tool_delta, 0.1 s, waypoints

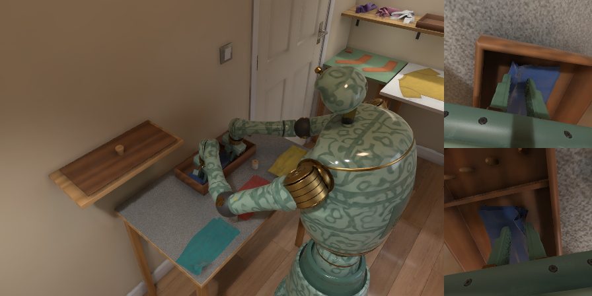R 9 1063 1239, -20 96 18, 71 27 -65, 23. L -116 1067 1099, -19 97 17, -71 -26 65, 23. Base. Camera 1106, -2 63 78, 100 3 0

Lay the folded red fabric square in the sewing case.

R499505471501500500505 L501495471497499500505 B500500500
